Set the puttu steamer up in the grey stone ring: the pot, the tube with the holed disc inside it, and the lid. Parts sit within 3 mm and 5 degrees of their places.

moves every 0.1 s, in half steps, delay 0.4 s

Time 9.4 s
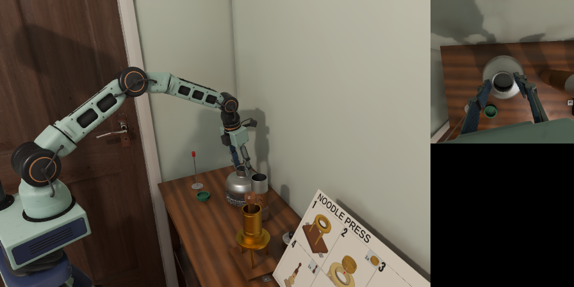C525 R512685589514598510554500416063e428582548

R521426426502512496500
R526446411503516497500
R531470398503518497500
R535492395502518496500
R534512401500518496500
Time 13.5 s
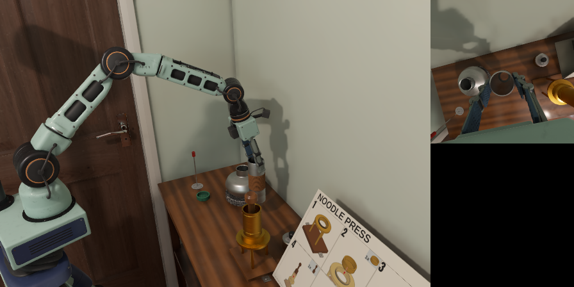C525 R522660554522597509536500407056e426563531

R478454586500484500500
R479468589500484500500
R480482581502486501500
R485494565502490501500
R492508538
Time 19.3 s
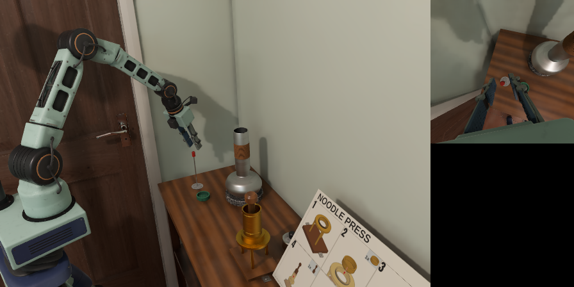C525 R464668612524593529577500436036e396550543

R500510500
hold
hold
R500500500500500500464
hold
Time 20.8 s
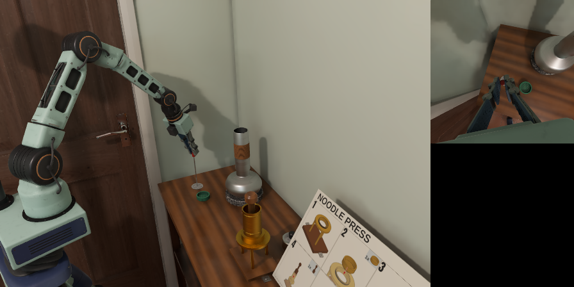C525 R463675612524593529577500436012e398552546

R532406488500506500500
R538402484499508502500e482480477
R538402484499508502500
R537400486500506500500
R538398484501506498500
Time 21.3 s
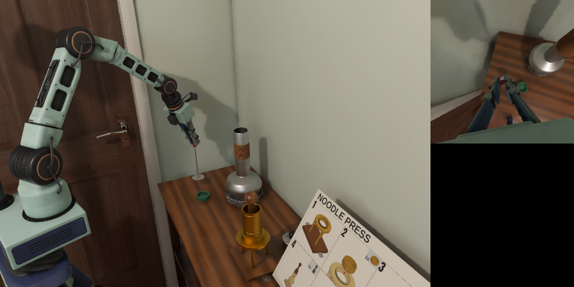C525 R466661610525593529575500434012e395548542

R537400486500506500500
R534400487500506500500
R537400486500506500500
R541402481501508498500
R547406477500508500500
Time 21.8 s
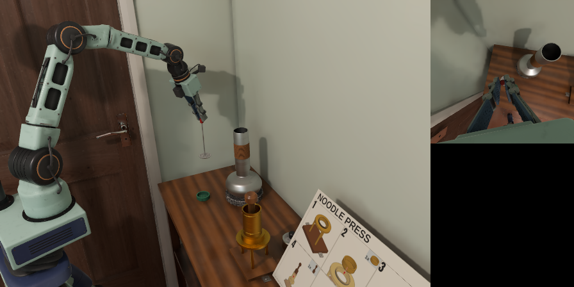C525 R476634606526593527571500430012e392544535

R556416472500510500500
R569428467500512500500
R581446459501514498500
R586462457501514498500
R579478458501514498500
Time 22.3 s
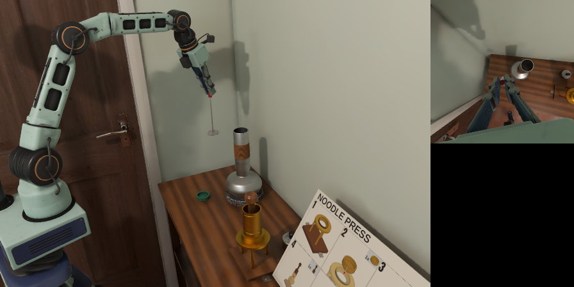C525 R487607601527593525566501425012e395544533

R565492467500510500500
R539506480499506497500
R518514493
R505510498
R502504501500502500500
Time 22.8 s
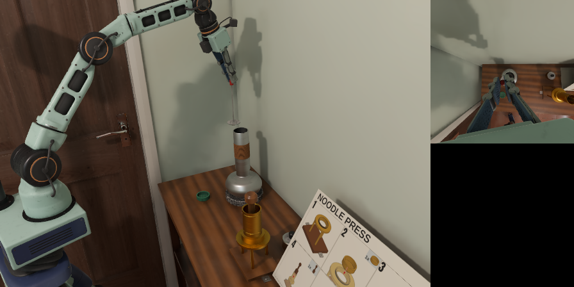C525 R508596590530593521556501417012e410552534

R500502500
hold
hold
hold
hold
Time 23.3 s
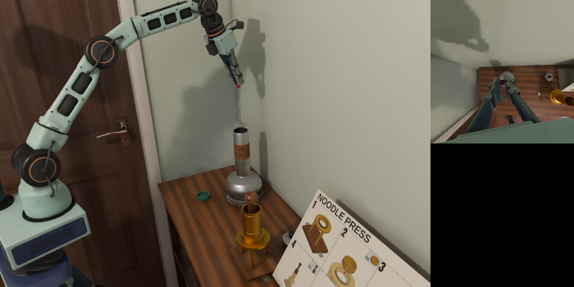C525 R512598588531593520554500416012e414555535

R499510497
R498520495
R500524496
R500526500
R500540500
R500558500
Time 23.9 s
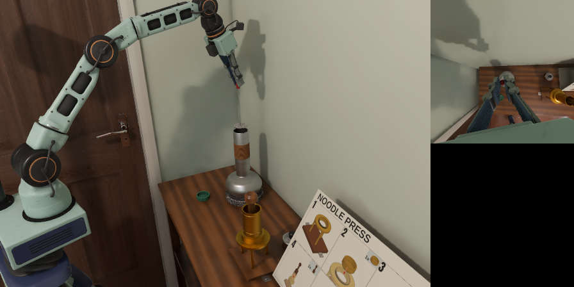C525 R512599588531593520554500416012e414555535

R500578500
R500594500e491500511
R500600500e494504515
R500598500
R501584498
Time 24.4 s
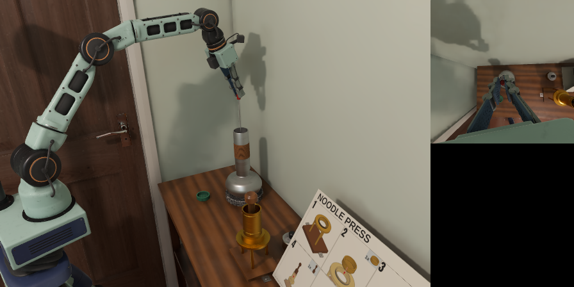C525 R512611588531593520554500416012e411553534

R498568499
R498542499
R500524500
R500508500
hold
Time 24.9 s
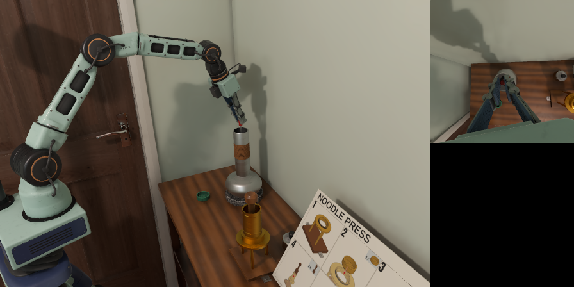C525 R512636588531593520554500416012e411554537

hold
hold
R500500500500500500510
R500500500500500500506
hold
hold
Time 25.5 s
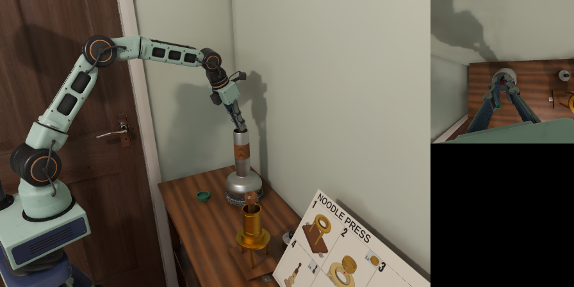C525 R511641588531593520554500416012e412555538

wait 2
R500486500
R501474498
R503468493
R508474482500504500500
R519484456499510502500
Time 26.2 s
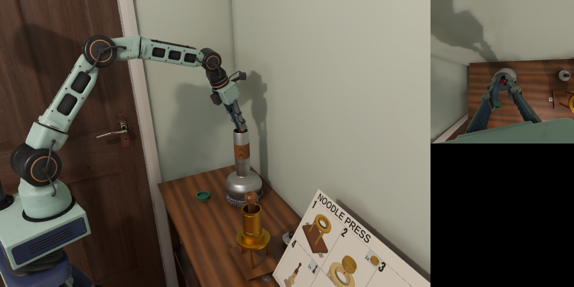C525 R511641588531593520554500416019e412555538

R529492428499516502525
R540506408499520502500
R542522405499522502500
R540542408499524502500
R538558412499524502500
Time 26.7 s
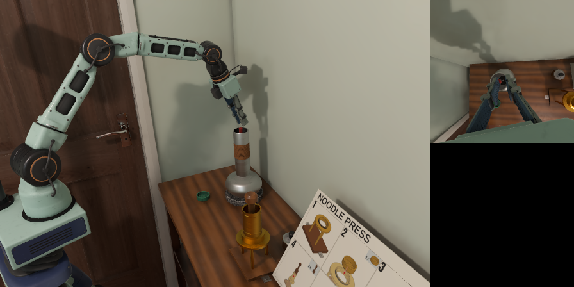C525 R513634583532593519551500414019e412554536

R536570417498522504500
R535574424498520504500
R534578427498522504500
R533578429498522504500e540544502
R533578429498520504500
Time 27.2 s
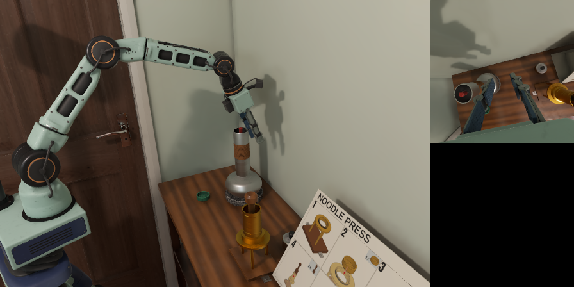C525 R524642559533594512532501405044e418556531

R532578427499520502500
R532578427499520502500
R532578427499520502500
R533576425499520502500
R533574425499518502500
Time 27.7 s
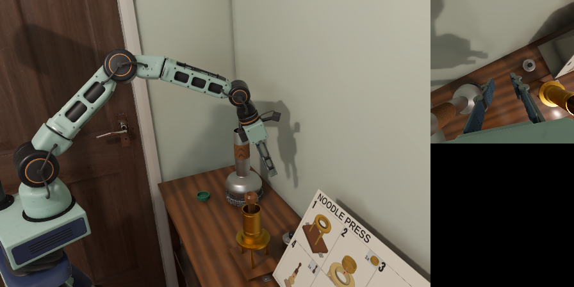C525 R533663539530595504513500401044e429567529

R530568430499516502500
R526560441500514500500
R518546460
R509534480500504500500
R503518493
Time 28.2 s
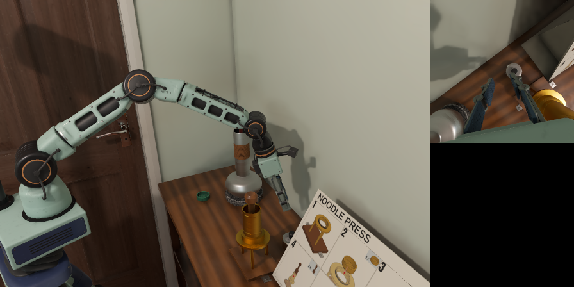C525 R542684519528596499495500400044e442582523

R501508498
R500500500
hold
hold
hold
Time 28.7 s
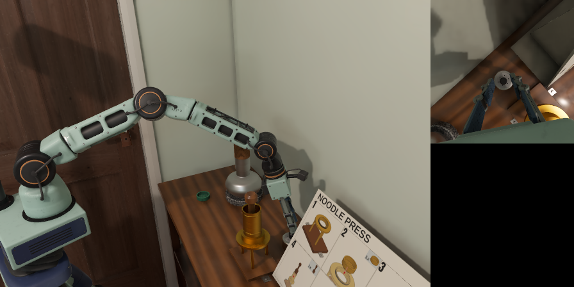C525 R546695509527596497487500401044e448591519

R499508502
R497518501
R496530500
R494536499
R496534500
R498524499
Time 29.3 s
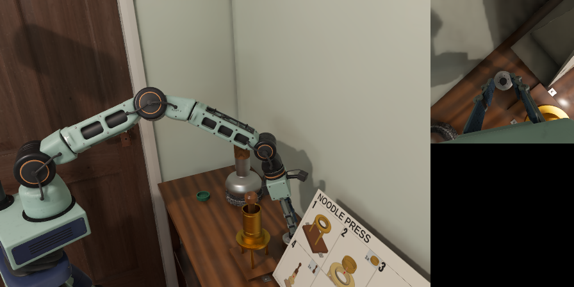C525 R546696509527596497488500401044e448592519

hold
hold
R500500500
R500500500500500500460
R500500500500500500460
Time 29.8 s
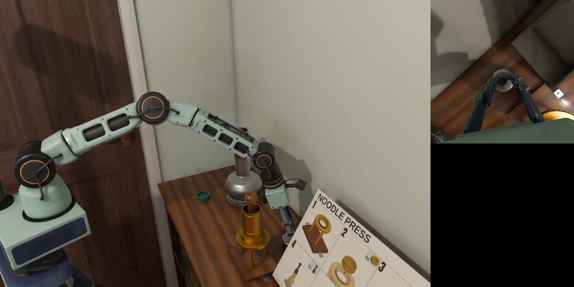C525 R545703509527596497488500401044e449595519

R500500500500500500460
hold
hold
hold
hold
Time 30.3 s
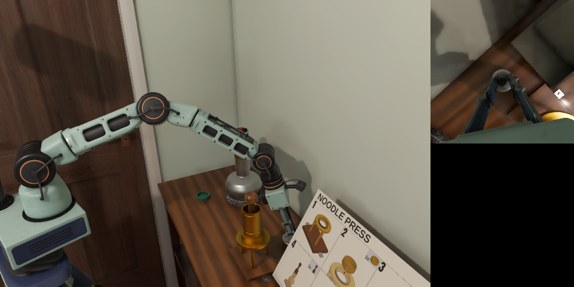C525 R545704509527596497488500401031e449595519

hold
R500488500
R498472504
R495448515500496500500
R488430532500492500500
R483420549500488500500
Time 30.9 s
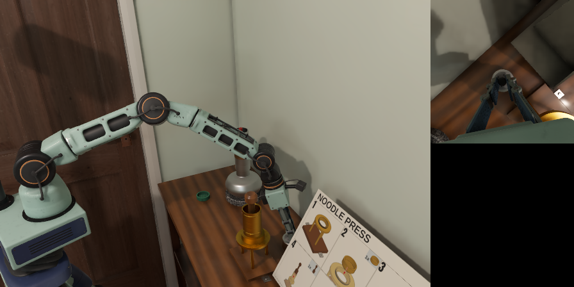C525 R545704509527596497488500401021e449595519

R477420562500486500500
R475422568500484500500e462448532
R475424568499484502500
R475424568499484502500
R475424568500482500500
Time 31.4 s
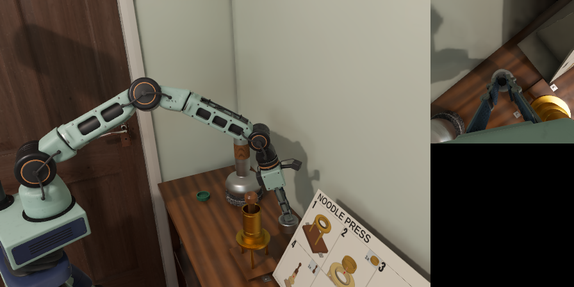C525 R542688517528596499494500400021e444585521

R473424567502482501500
R473424567502482501500
R475422568500482500500
R474420565499482502500
R472418564499482502500
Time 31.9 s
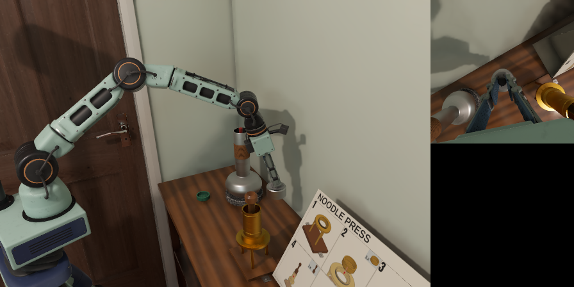C525 R535667536528596503510500401021e434572528

R469422561500482500500
R467420562502482501500
R467420562502482501500
R467430566500482500500
R463438575500482500500
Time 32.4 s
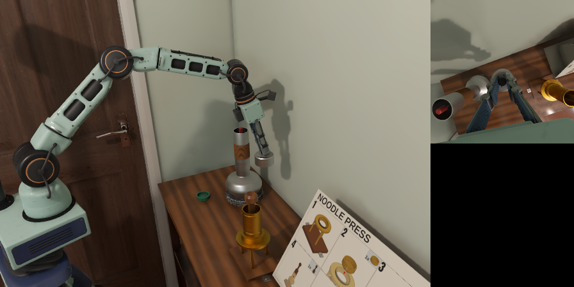C525 R528645553526596507527500404021e425563531

R459454585500480500500
R462466588500480500500
R468482578500482500500
R476496566502486501500
R485508539502492501500
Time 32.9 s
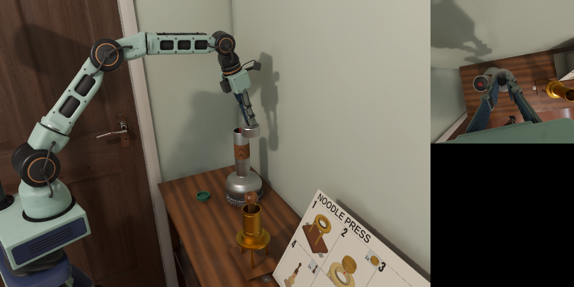C525 R518626572525596512543500410021e418558533

R495514517
R498512504500498500500
hold
R500500500
hold
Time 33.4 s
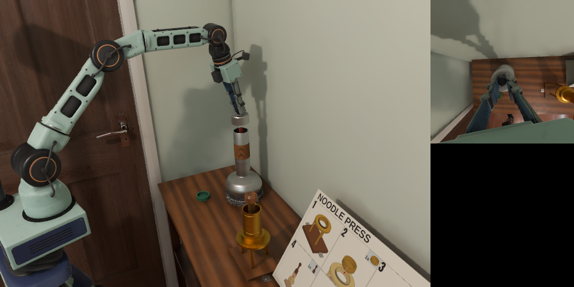C525 R511624588523596515554500416021e416559538

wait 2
R501510498
R499522497
R499530497
R500532500e496504509
R500530500
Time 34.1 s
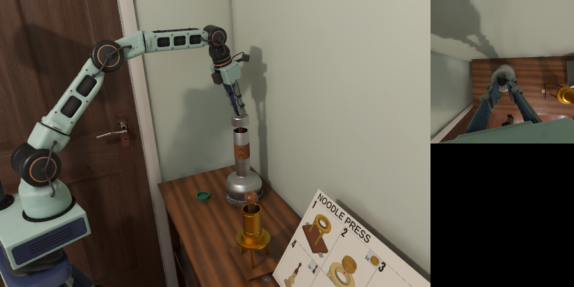C525 R511625588523596515554500416021e416559538

R500526500
R500518500
R500514500
hold
hold
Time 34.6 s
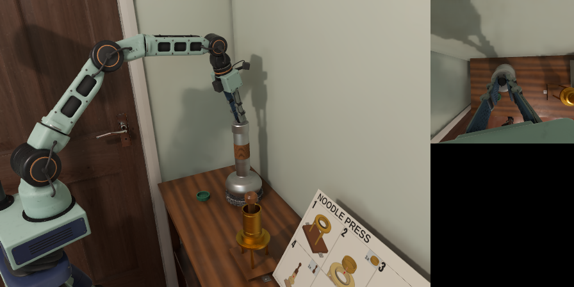C525 R511633588523596515554500416021e416560540

R500504500499500502512
hold
hold
hold
hold
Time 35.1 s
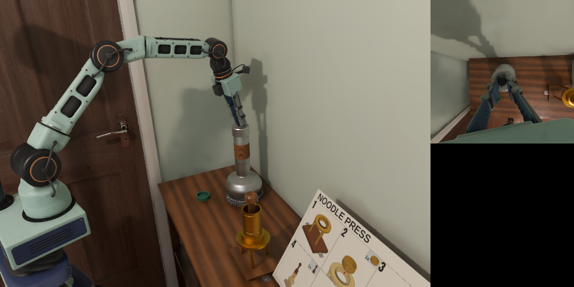C525 R511635588523596515554500416021e416560540

hold
R500488500
R498470499
R495444496
R488424493500500500537
R471424481
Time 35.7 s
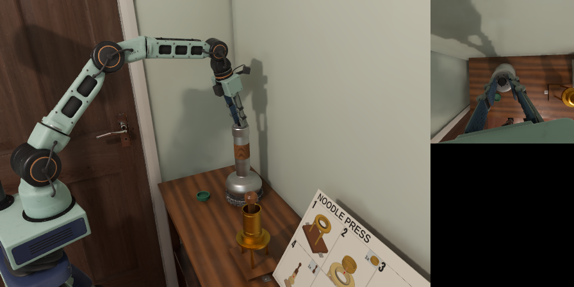C525 R511636588523596515554500416033e416561540

R457436473
R458458475
R471480481
R487496490
hold
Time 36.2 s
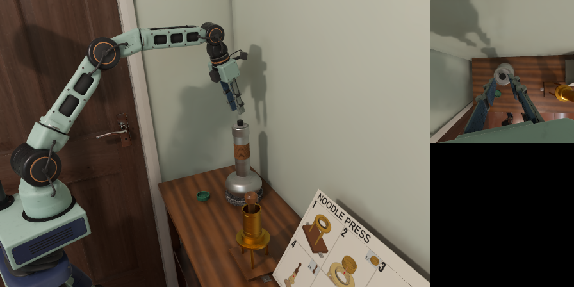C525 R509623587523596515555500416035e413556537

hold
hold
hold
hold
hold
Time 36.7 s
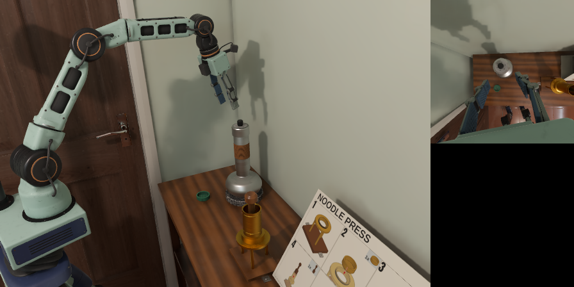C525 R502615582523596515555500416070e406549533

hold
hold
hold
hold
hold
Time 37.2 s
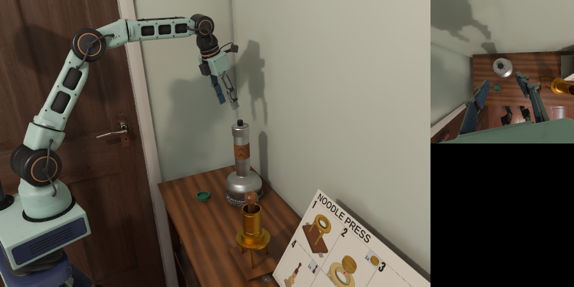C525 R502615582523596515555500416070e407549533

hold
hold
hold
hold
hold
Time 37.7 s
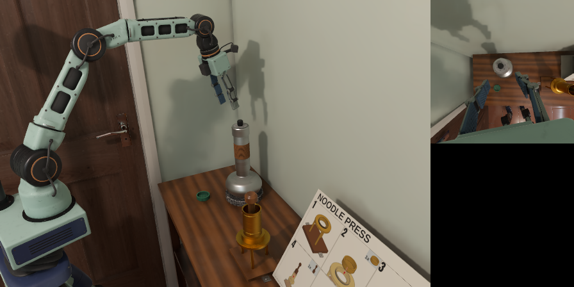C525 R502615582523596515555500416070e407549533

done
